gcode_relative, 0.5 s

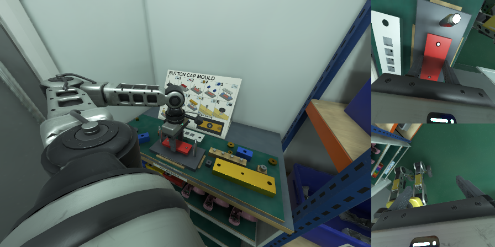R 200 -299 1053, 0 0 -100, 0 -100 0, 110. L 252 408 883, 0 0 -100, -87 -50 0, 47. Base. Head 58 35. Camera 86 75 1249, 43 69 -58, 85 -53 0

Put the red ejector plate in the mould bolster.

T2 G91 G1 X-0.3 Y-0.1 Z-14.9 A0.0 B0.0 C0.0 S37.4
